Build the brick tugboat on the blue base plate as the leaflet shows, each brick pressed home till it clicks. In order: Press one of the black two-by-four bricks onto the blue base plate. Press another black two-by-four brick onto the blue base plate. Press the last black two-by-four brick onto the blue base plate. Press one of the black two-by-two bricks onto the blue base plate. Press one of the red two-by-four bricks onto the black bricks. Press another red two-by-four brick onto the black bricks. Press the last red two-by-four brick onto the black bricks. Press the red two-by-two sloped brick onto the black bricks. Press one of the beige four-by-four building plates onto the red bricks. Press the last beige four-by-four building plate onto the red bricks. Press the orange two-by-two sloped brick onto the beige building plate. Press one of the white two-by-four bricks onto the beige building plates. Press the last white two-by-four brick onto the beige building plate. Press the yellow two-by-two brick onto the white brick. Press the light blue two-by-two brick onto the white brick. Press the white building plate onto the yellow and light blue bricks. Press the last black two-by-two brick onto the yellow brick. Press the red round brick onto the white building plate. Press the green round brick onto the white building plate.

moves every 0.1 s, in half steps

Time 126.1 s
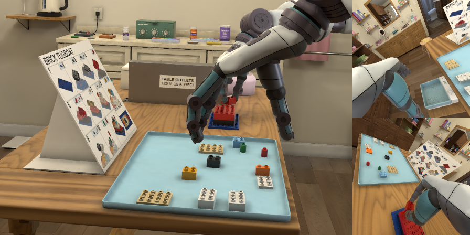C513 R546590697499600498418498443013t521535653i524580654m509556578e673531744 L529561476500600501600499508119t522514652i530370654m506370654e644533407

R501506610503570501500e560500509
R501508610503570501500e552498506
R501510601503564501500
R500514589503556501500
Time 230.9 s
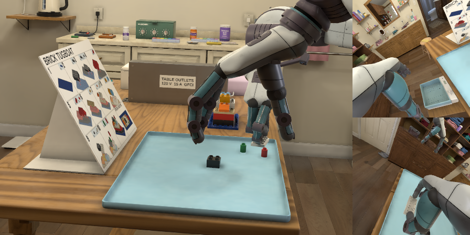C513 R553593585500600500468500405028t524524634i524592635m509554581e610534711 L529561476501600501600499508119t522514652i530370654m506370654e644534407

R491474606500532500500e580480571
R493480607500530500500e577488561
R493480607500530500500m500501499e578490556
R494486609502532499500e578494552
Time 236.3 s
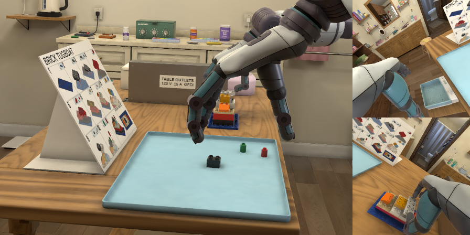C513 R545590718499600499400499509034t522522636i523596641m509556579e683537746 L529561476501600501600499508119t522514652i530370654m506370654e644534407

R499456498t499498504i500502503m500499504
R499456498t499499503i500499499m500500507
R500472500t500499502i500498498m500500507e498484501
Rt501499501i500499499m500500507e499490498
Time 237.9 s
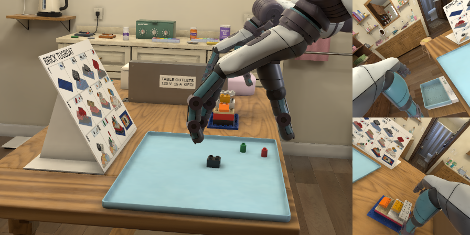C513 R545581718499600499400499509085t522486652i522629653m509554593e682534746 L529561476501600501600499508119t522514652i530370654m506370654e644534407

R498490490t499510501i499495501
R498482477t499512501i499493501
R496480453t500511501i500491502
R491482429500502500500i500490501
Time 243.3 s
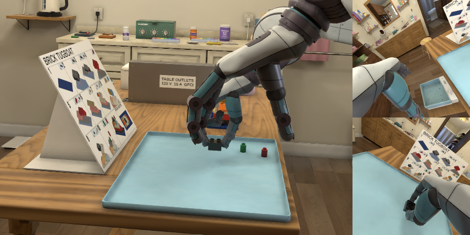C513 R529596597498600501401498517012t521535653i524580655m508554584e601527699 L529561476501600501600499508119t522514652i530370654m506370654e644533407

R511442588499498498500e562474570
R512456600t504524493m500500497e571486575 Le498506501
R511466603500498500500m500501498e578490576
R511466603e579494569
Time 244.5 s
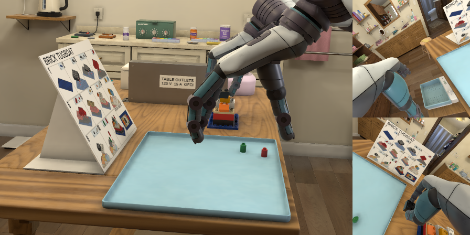C513 R538578664498600500401498513013t522535653i524580655m508556578e653526738 L529561476500600501600499508119t522514652i530370654m506370654e644533407

R512496609e575512527
R514498609500498500500
R513500607
R513506607
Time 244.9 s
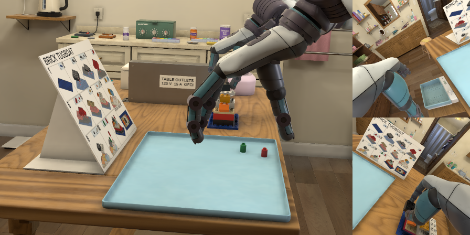C513 R541578688498600499401498512013t522535653i524580655m508556578e669530743 L529561476501600501600499508119t522514652i530370654m506370654e644533407

R512510600500500500500e553514513
R512514585500498500500e545510510
R508514565t505525492i503476492e535508508
R504520542
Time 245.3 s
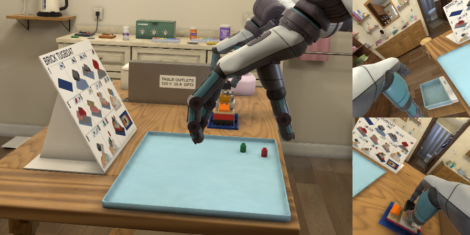C513 R543581707498600499401498511013t522535653i524580655m508556578e679533745 L529561476501600501600499508119t522514652i530370654m506370654e644533407

R501516521
R500508509
hold
hold
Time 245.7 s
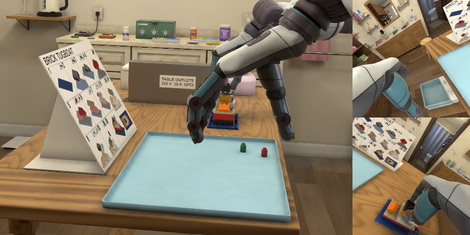C513 R544583710498600499401498511013t523535653i523580655m508556578e680534746 L529561476501600501600499508119t522514652i530370654m506370654e644533407

hold
hold
R499506503503496501500
R499512503503492501500t502525492
R500514504
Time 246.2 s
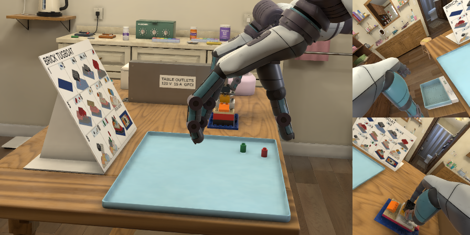C513 R543584710498600501400497508013t523535653i523580655m508556578e680534746 L529561476501600501600499508119t522514652i530370654m506370654e644533407

R500512504
R501510502
R500508500
R500506500
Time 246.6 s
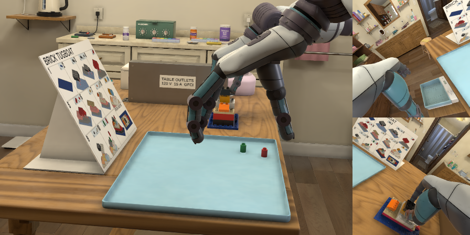C513 R544586711498600500400497508013t523535653i523580655m508556578e680535746 L529561476501600501600499508119t522514652i530370654m506370654e644533407

hold
R500504500
hold
hold
R500508500
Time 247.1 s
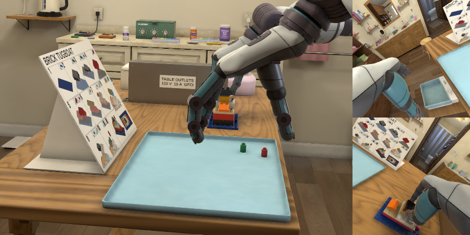C513 R544586710497600500400497508013t523535653i523580655m508556578e680535746 L529561476501600501600499508119t522514652i530370654m506370654e644533407

R500514500
R500518500
R499522503501500497500
R499524503500500496500t501524493
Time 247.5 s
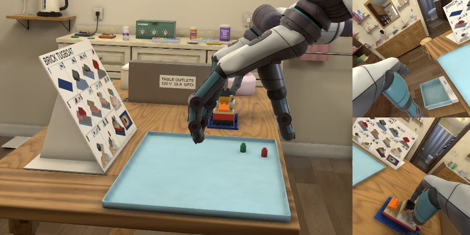C513 R544587710498600501400498508013t523535653i523580655m509556578e680536746 L529561476500600501600500508119t522514652i530370654m506370654e644533407

R498526501499500494500
hold
hold
hold
R501518502t501512497i502487497
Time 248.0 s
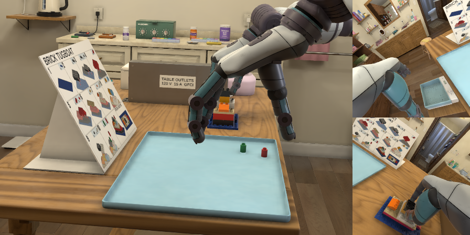C513 R543588710499600500400499508013t522535653i523580654m509556578e679535746 L530561476500600501600500508119t522514652i530370654m506370654e644533407

R501510502t500501500i500499500
R499506503t500499500i500501500
R499500503
R500494500t500500499
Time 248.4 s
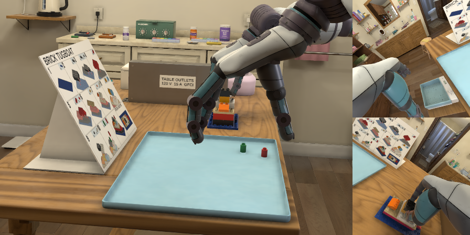C513 R543588711500600500400500508016t522533653i523582655m508556578e679535746 L529561476501600501600499508119t522514652i530370654m506370654e644533407

R500492500t500500499i500501500
R500484500t500496500i499505500m500500501
R500474500t499494501i499506500m500499506e500488500
R500470500t499496501m500500507e500484500
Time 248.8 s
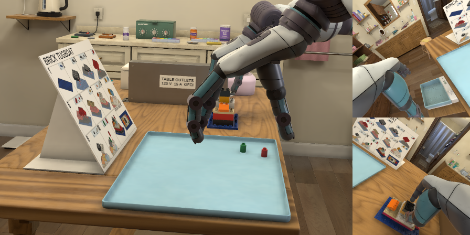C513 R543585711500600500400500508021t522529653i522587655m508556580e679534745 L529561476501600501600499508119t522514652i530370654m506370654e644533407

R500472500i500501500m500500507
R500484500m500500504
Rm500500503
Rm500500503
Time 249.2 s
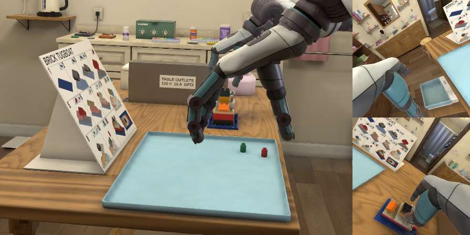C513 R543581711500600500400500508024t522528653i522588655m509555587e679533745 L529561476501600501600499508119t522514652i530370654m506370654e644533407

hold
R502498499t500502500i500497500m500499505
R503490492500496500500t500506500i501494500
R504480480500492500500
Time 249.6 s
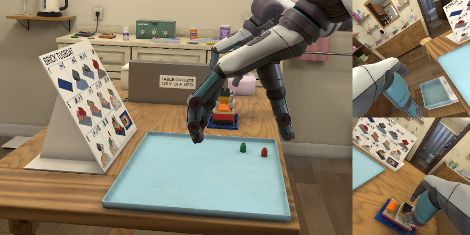C513 R544580710500600500400500507020t522530653i523586655m509554592e679533745 L529561476501600501600499508119t522514652i530370654m506370654e644533407

R509478458500488500500t500505500i501494500
R513480434500486500500t500504500i500496500
R517486414500482500500t500505499i500494499m500500499
R520492402500478500500t499500500i500499500m500501500e485492496
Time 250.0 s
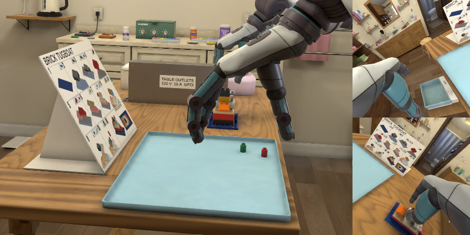C513 R546576697500600501400500496010t522536653i523579655m509554593e677532745 L529561476501600501600499508119t522514652i530370654m506370654e644533407

R522500397500476500500t500501500m500501500e480486494
R521502395500476500500m500500501
R521506395497476499500
R521510395497476499500
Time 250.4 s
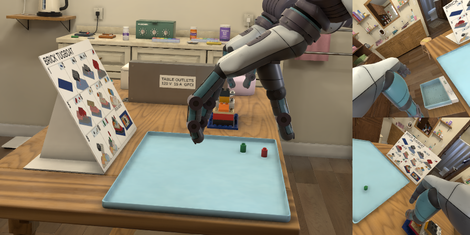C513 R551576674499600501402500478010t522537653i523579655m509555593e672530744 L529561476501600501600499508119t522514652i530370654m506370654e644533407

R522516397498478501500e464492490
R522518397498478501500
R523518398497476499500
R523524398497476499500
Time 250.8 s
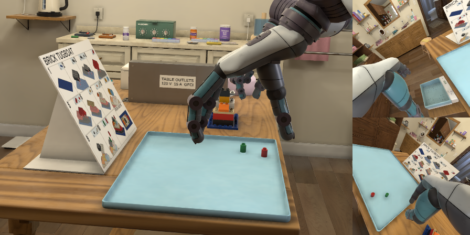C513 R556580651499600500408499461010t522537653i523579655m509555593e663529742 L529561476501600501600499508119t522514652i530370654m506370654e644533407

R519530400498476501500e448500485
R520536402498476501500e444502480
R519540405498476501500e441508477
R518548412497478499500e440518475
